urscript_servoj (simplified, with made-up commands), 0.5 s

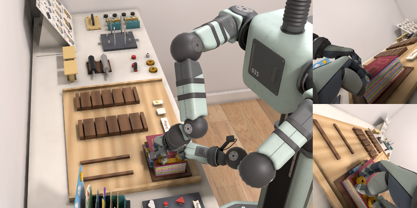R joints 102 -19 38 82 75 -24 95, 426 -91 85, 1 0 -100, -7 -100 0, 19, tips 12 23 105, 20 53 105, 5 56 106, -8 36 47. L joints 66 10 29 108 -73 39 -105, 343 -89 71, 20 -63 -75, -74 41 -53, 0, tips 18 -37 68, 14 -42 105, 5 -36 63, -8 -34 56. Torso joints 814. Base. Camera 905 812 1087, -36 -71 -60, -89 45 1
right: servoj([1.7739, -0.3325, 0.6704, 1.4376, 1.3045, -0.4274, 1.6505])
right: rq_move(194)
right: set_thumb([0.012, 0.023, 0.105])
right: set_index([0.020, 0.053, 0.105])
right: set_middle([0.005, 0.056, 0.106])
right: set_ring([-0.008, 0.036, 0.047])
left: servoj([1.1527, 0.1705, 0.5004, 1.8800, -1.2671, 0.6851, -1.8284])
left: rq_move(255)
left: set_thumb([0.018, -0.037, 0.068])
left: set_index([0.014, -0.042, 0.105])
left: set_middle([0.005, -0.036, 0.063])
left: set_ring([-0.008, -0.034, 0.056])
set_torso([0.814])
set_base([0.000, 0.000, 0.0000])

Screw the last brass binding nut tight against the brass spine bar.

right: servoj([1.8771, -0.2491, 0.6593, 1.9319, 1.1489, 0.2946, 1.1861])
right: rq_move(160)
right: set_thumb([0.012, 0.016, 0.105])
right: set_index([0.020, 0.060, 0.105])
right: set_middle([0.005, 0.061, 0.105])
right: set_ring([-0.008, 0.035, 0.049])
left: servoj([1.1512, 0.1697, 0.5002, 1.8725, -1.2618, 0.6849, -1.8209])
left: set_thumb([0.019, -0.037, 0.068])
left: set_index([0.014, -0.046, 0.105])
